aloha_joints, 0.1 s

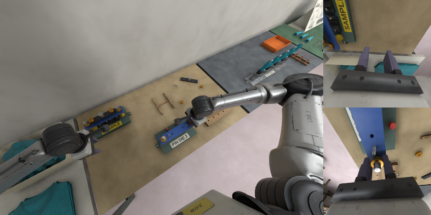R joints 81 64 -106 135 70 -76 -23, 341 -265 130, 0 0 -100, 99 11 0, 30. L joints 76 55 -85 128 80 -90 -17, 400 221 196, 0 0 -100, -100 0 0, 38. Torso joints 370. Base. Head -24 62. Camera 218 -26 700, 42 -19 -89, -41 -91 0
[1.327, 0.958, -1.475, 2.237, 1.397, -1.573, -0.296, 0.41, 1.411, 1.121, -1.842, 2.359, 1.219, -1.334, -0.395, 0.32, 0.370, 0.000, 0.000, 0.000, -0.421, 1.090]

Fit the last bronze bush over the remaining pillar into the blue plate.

[1.327, 0.958, -1.475, 2.237, 1.397, -1.573, -0.296, 0.41, 1.400, 1.119, -1.846, 2.353, 1.206, -1.327, -0.395, 0.00, 0.370, 0.000, 0.000, 0.000, -0.421, 1.090]
